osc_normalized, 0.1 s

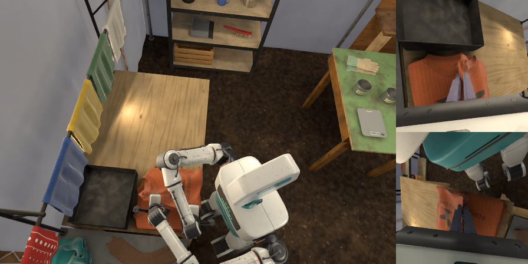R 269 -92 932, -25 -47 -85, 40 75 -53, 4. L 446 -217 926, -1 -54 -84, -40 -77 50, 8. Base. Camera 424 134 2304, -23 -40 -89, -91 40 6

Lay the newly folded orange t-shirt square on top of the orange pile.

[0.009, 0.018, 0.000, 0.000, 0.000, 0.000, 1.00, 0.014, 0.022, 0.000, -0.005, 0.008, 0.000, 0.93, 0.000, 0.000, 0.000]
